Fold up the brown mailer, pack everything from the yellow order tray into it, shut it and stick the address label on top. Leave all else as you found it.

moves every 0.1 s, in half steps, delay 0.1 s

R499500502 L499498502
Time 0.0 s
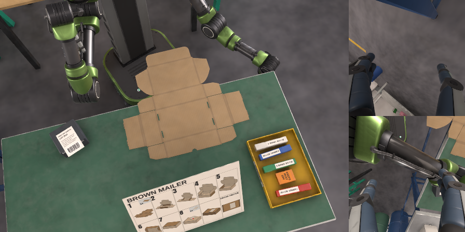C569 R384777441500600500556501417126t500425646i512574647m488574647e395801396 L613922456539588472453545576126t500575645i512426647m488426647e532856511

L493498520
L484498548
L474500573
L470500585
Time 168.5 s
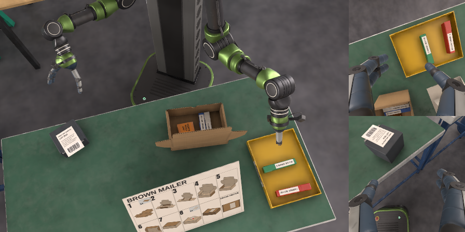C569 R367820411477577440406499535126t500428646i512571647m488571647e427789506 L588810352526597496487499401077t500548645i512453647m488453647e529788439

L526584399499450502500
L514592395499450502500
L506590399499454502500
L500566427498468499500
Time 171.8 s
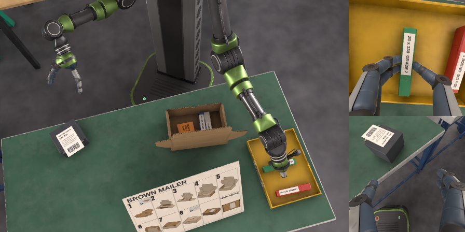C569 R367820411477577440406499535126t500428646i512571647m488571647e427789506 L592846328524597507527500404019t500518644i512482646m488482647e536781418

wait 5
L498496503
hold
hold
L499496502
hold
hold
L499472502
L499446504
L498414513500502500500
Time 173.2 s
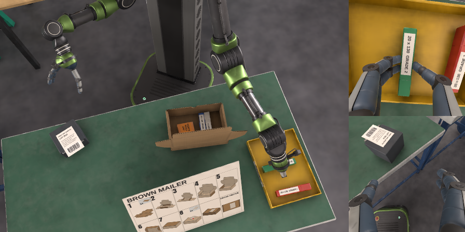C569 R367820411477577440406499535126t500428646i512571647m488571647e427789506 L592845328524597507527500404019t500518644i512482646m488482647e536781419

L494400528500508500500t500479491m500519492
L487412560500522500500
L480432593500536500500
L473454615500544500500
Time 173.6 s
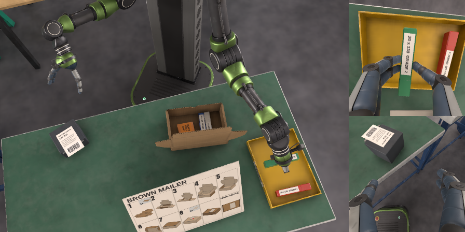C569 R367820411477577440406499535126t500428646i512571647m488571647e428789506 L591832331524597505523500403019t500518645i512482646m488482647e534783423

L468462619500548500500
L462466612500550500500
L458470604500550500500
L453472595502550501500
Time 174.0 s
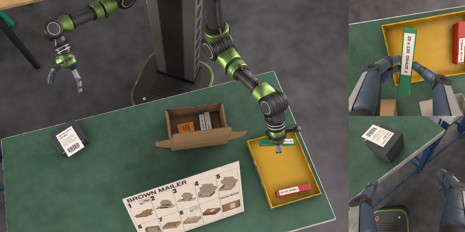C569 R367819411477577440406499535126t500428646i512571647m488571647e427789506 L585825352525597498494499400019t500518645i512482646m488482647e526789443

L451476588502550501500
L447478580502550501500
L441482574500550500500
L436484564500550500500
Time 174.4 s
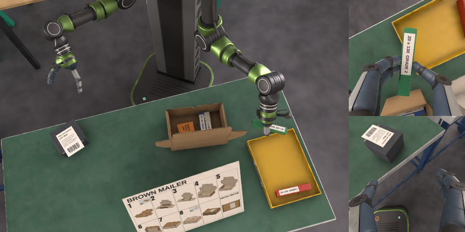C569 R367820411477577440406499535126t500428646i512571647m488571647e427789506 L577821365523597491466500406019t500518645i512482646m488482647e519791454

L432486556500550500500
L428488548502550501500
L424490540502550501500
L419494534502550501500
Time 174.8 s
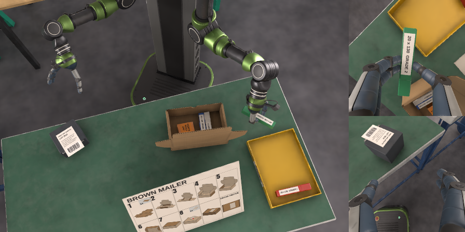C569 R366820411477577440406499535126t500428646i512571647m488571647e427789506 L566819374520597485441500419019t500518645i512482646m488482647e513790461

L415496526502548501500
L411498518500548500500
L407500510500548500500
L403502502500550500500
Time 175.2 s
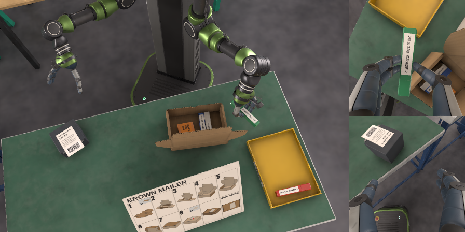C569 R366820411477577440406499535126t500428646i512571647m488571647e427789506 L552819378516597481421500438019t500518645i512482646m488482647e509789467

L398504495500550503500
L394506487500550503500
L390508479500550503500
L385512470500550500500
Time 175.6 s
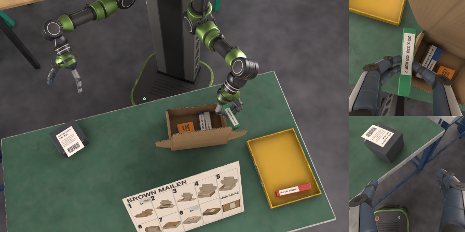C569 R366820411477577440406499535126t500428646i512571647m488571647e427789506 L535820376510597477407500463019t500518645i512482646m488482647e511789470

L388512465500546500500
L418510473499534502500
L454504485
hold
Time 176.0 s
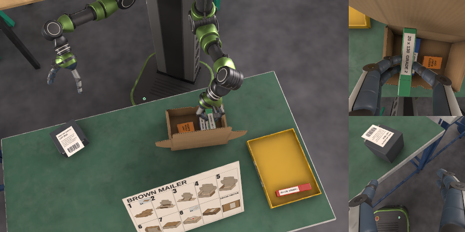C569 R366820411477577440406499535126t500428646i512571647m488571647e427789506 L519822371504597476401501486019t500518645i512482646m488482647e514790468

hold
hold
hold
hold
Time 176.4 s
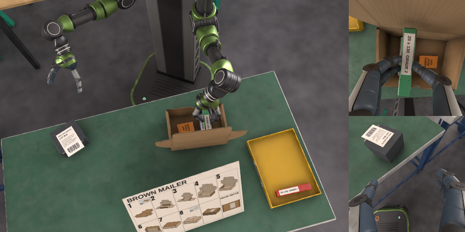C569 R366820411477577440406499535126t500428646i512571647m488571647e427789506 L517822371503597476401500488019t500518645i512482646m488482647e514790468

hold
L503498500
hold
L503498502
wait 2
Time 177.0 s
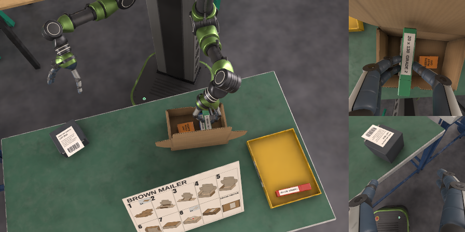C569 R366820411477577440406499535126t500428646i512571647m488571647e427789506 L518822371503597476401500487019t500518645i512482646m488482647e514790468

Lt500480492i500519492
hold
L499510502
L499534502
L499558502
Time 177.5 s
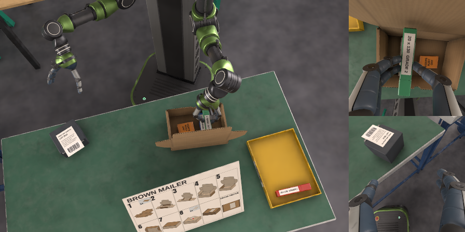C569 R366820411477577440406499535126t500428646i512571647m488571647e427789506 L518823371503597475401500487019t500518645i512482646m488482646e514790468

L500572503
L500568503
L500554503
L500540503
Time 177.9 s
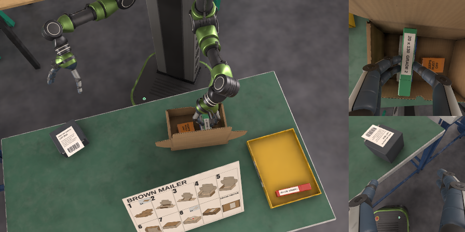C569 R366820411477577440406499535126t500428646i512571647m488571647e427789506 L518833371503597476401500487019t500518645i512482646m488482646e514789470

L500530503
L500522503
hold
hold
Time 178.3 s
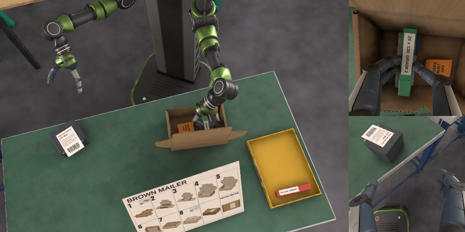C569 R366820411477577440406499535126t500428646i512571647m488571647e427789506 L518840371503597476401500487019t500518645i512482646m488482646e514789471

hold
L502496501t500484494i500514495m500515494
L502488501t500495498i500505498m500505498
L502460501t500501500i500499500m500499500
L502426501t500502500i500498500m500498500
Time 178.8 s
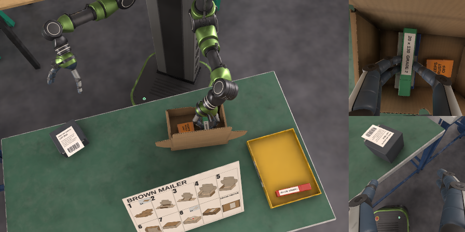C569 R366820411477577440406500535126t500428646i512571647m488571647e427789506 L518840371503597476401500487020t500519645i512482646m488482646e514789471

L506396505500496500500t500503500i500497500m500497500
L519386512500490500500t500503500i500496500m500496500
L547398524499478502500t500503500
L579418535499464502500t500502500
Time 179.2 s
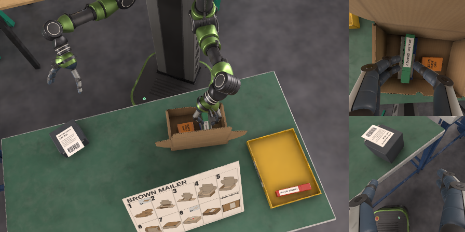C569 R366820411477577440406500535126t500428646i512571647m488571647e427789506 L519824372504597475401500484027t500523645i512478646m488478647e514789469

L599438538499454502500t500502500
L607450531499450502500i500499500m500499500
L607458518496448502500
L605466507496448502500
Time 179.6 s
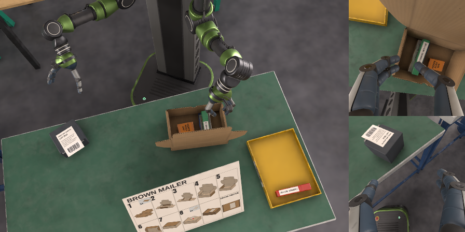C569 R366820411477577440406500535126t500428646i512571647m488571647e427789506 L533814376507597476407498464031t500525645i512477646m488477647e511789470

L604474492496448502500
L603480480497448500500
L601488466497448500500
L600494455497448500500
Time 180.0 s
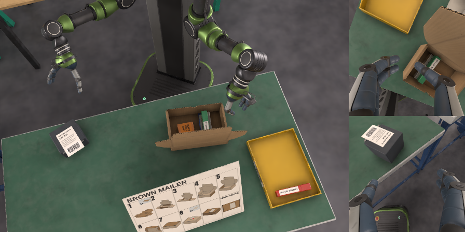C569 R366820411477577440406500535126t500428646i512571647m488571647e427789506 L552809375514596477423495436032t500525645i512476646m488476647e512790463

L598502441496448502500
L596508430496448502500
L594514416496448502500
L591520403497448500500
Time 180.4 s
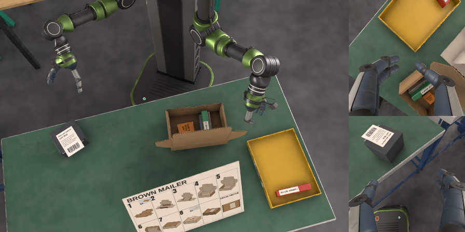C569 R366820411477577440406500535126t500428646i512571647m488571647e427789506 L568809366518596480445493417032t500525645i512476646m488476647e520790452

L587526393496450499500
L582532386496452499500
L575536381494454501500
L571540378494456501500
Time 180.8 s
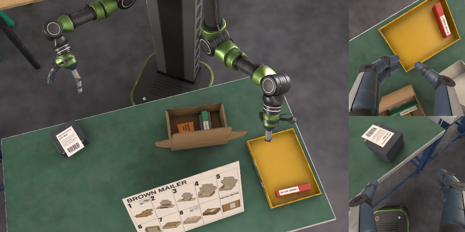C569 R367820411477577440406499535126t500428646i512571647m488571647e427789506 L582814348522596485471492405032t500525645i512476646m488476647e529788439

L565542376494460501500
L559544374496462499500
L556546374496464499500
L553548372497464500500
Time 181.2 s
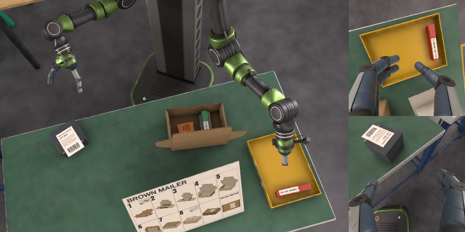C569 R367820411477577440406499535126t500428646i512571647m488571647e427789506 L592820330524596488492490401032t500525645i512476646m488476647e536784426

L550548372497466500500
L545546378496470499500
L529532412496478499500
L514516452
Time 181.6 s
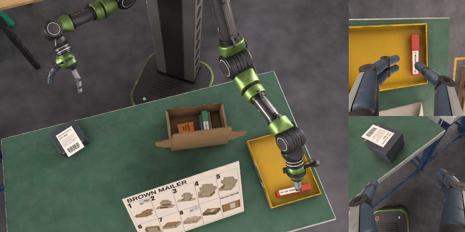C569 R367820411477577440406499535126t500428646i512571647m488571647e427789506 L601829309525597493512489401032t500525645i512476646m488476647e544772407

hold
hold
hold
hold
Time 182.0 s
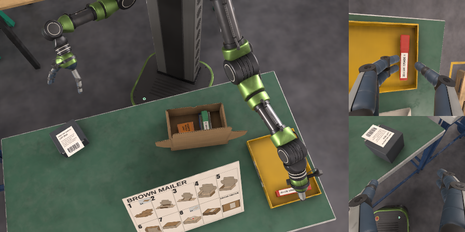C569 R367820411477577440406499535126t500428646i512571647m488571647e428789506 L603831303526596493517488402032t500525645i512476646m488476647e546767401

hold
hold
hold
hold
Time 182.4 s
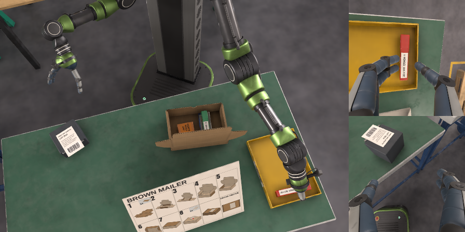C569 R367820411477577440406499535126t500428646i512571647m488571647e428789506 L603831303526596493517488402032t500525645i512476646m488476647e546767401

hold
L498526503500498500500t500502500i500498500m500498500
L498554503
L498568503500496500500
L498562503
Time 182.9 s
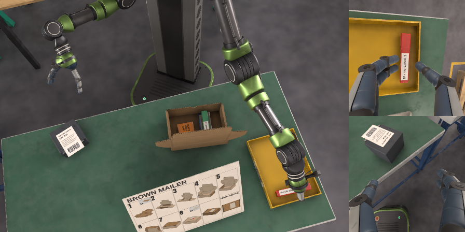C569 R367820411477577440406499535126t500428646i512571647m488571647e428789506 L603838303526596493518488402035t500527645i512475646m488474647e547766399

L499550504
L499538504
L499526504
hold
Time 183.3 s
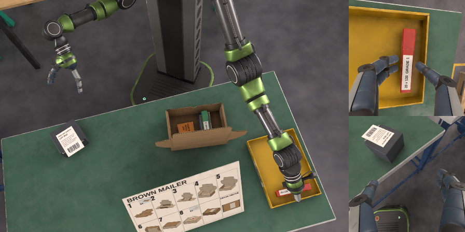C569 R367820411477577440406499535126t500428646i512571647m488571647e428789506 L603845303526596493519488402036t500527645i512474646m488474647e548763396

hold
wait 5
L498496503
hold
hold
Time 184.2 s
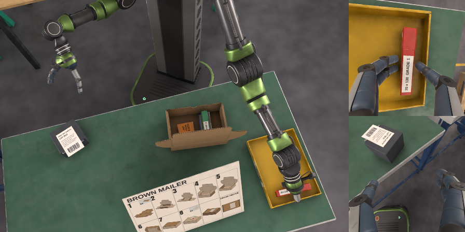C569 R367820411477577440406499535126t500428646i512571647m488571647e428789506 L603846303526596493519488402036t500527645i512474646m488474647e548763396

hold
Lt500497500i500504500m500505500
Lt500496500i500505500
L500496503t500496500m500505500
Lt500496500i500505500m500505500
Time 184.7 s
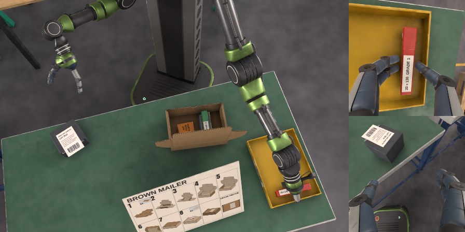C569 R367820411477577440406499535126t500428646i512571647m488571647e428789506 L603846303526596493519488402030t500525645i512477646m488477647e548763396

Lt500496500i500505500m500505500
Lt500496500i500505500m500505500
Lt500501500i500505500m500501500
Lt500492497i500506498m500507497
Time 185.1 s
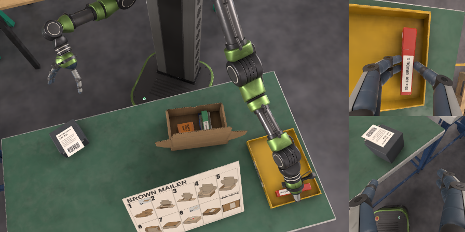C569 R367820411477577440406499535126t500428646i512571647m488571647e428789506 L603846303526596493519488402023t500522646i512482647m488482647e548763396

Lt500483493i500512495m500513495
Lt500476490i500516493m500518493
Li500516493
Li500517493
Lt500479491m500518493
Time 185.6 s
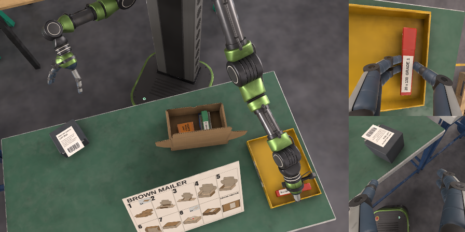C569 R367820411477577440406499535126t500428646i512571647m488571647e428789506 L603846303526596493519488402019t500519644i512483646m488483646e548763396

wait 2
L498472503
L499446504
L498416513498504499500
L494400531500508500500
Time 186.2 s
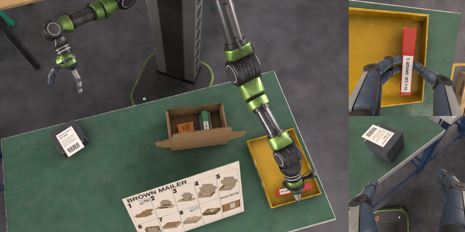C569 R367820411477577440406499535126t500428646i512571647m488571647e428789506 L603842303526596493519488402019t500519644i512483646m488483646e547764398

L487414570500516500500
L483436605500526500500
L475460632500534500500
L471468641500538500500
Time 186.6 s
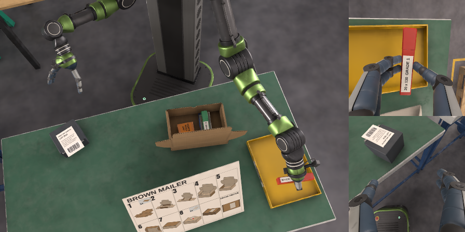C569 R367820411477577440406499535126t500428646i512571647m488571647e428789506 L601829314525596490509488401019t500519644i512483646m488483646e543775410

L462470642500540500500
L456472640501542498500
L447472636501544498500
L442474632500546500500
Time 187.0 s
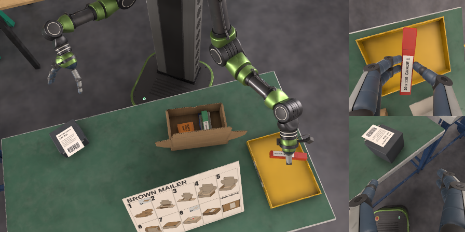C569 R367819411477577440406499535126t500428646i512571647m488571647e428789506 L595825337523596485487488402019t500519644i512483646m488483646e536785430

L431476626502546501500
L425478621502548501500
L415480611502550501500
L408482601502550501500
